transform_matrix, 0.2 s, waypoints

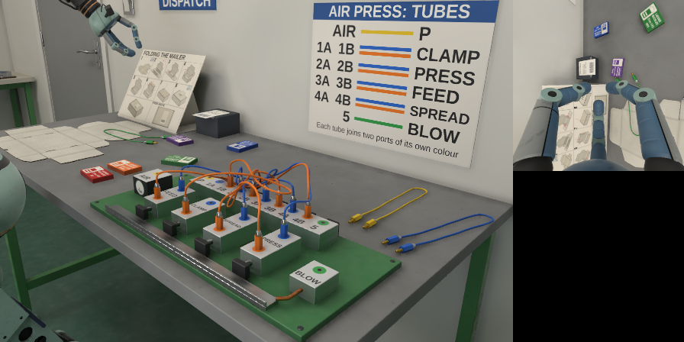R 560 79 292, 43 -52 -73, -49 55 -68, 27, tips 0 -21 147, 19 10 146, -18 11 147. Base. Camera -435 -1025 406, 79 51 -34, 54 -84 0
matrix: -0.760 -0.486 0.433 0.560 -0.650 0.551 -0.523 0.079 0.015 -0.678 -0.735 0.292; gripper: 0.027; thumb: 0.000 -0.021 0.147; index: 0.019 0.010 0.146; middle: -0.018 0.011 0.147
base: 0.000 0.000 0.000

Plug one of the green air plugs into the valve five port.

matrix: -0.819 -0.427 0.384 0.560 -0.574 0.591 -0.567 0.080 0.015 -0.685 -0.729 0.242; thumb: 0.000 -0.022 0.147; middle: -0.018 0.011 0.146
